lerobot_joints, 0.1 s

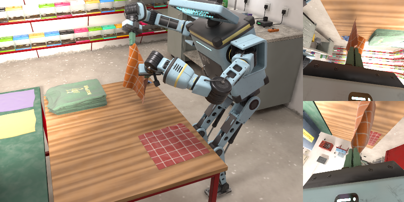R joints 130 43 -79 94 114 -68 -58, 555 -104 1181, 24 65 -72, -86 -21 -47, 3. L joints 103 37 -61 87 114 -79 -53, 545 97 1069, -8 -73 -68, 98 -18 7, 2. Torso joints 417. Base. Camera 988 1351 1693, -30 -81 -50, -93 36 -2
{"right_j1.pos": 130.0, "right_j2.pos": 42.6, "right_j3.pos": -78.7, "right_j4.pos": 94.2, "right_j5.pos": 113.6, "right_j6.pos": -67.7, "right_j7.pos": -57.9, "right_grip.pos": 2, "left_j1.pos": 103.5, "left_j2.pos": 37.4, "left_j3.pos": -60.6, "left_j4.pos": 87.3, "left_j5.pos": 114.2, "left_j6.pos": -79.2, "left_j7.pos": -53.4, "left_grip.pos": 2, "t1.pos": 416.6, "forward.pos": 0.0, "left.pos": 0.0, "turn_left.pos": 0.0}

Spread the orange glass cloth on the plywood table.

{"right_j1.pos": 129.2, "right_j2.pos": 43.1, "right_j3.pos": -79.2, "right_j4.pos": 94.6, "right_j5.pos": 113.2, "right_j6.pos": -67.1, "right_j7.pos": -54.9, "right_grip.pos": 4, "left_j1.pos": 106.8, "left_j2.pos": 38.2, "left_j3.pos": -62.1, "left_j4.pos": 89.2, "left_j5.pos": 110.1, "left_j6.pos": -79.9, "left_j7.pos": -49.1, "left_grip.pos": 0, "t1.pos": 416.6, "forward.pos": 0.0, "left.pos": 0.2, "turn_left.pos": 0.0}
